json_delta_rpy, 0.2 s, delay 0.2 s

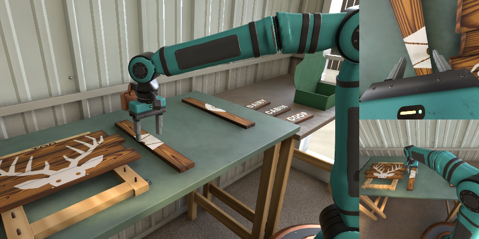R 599 366 886, 0 0 -100, 1 100 0, 68. Camera -56 783 1277, 70 -59 -40, -64 -77 1

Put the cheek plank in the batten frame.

{"arm": {"position": {"x": 0.5, "y": 0.2, "z": -1.5}, "rotation": {"roll": -0.1, "pitch": 0.1, "yaw": 0.5}}}
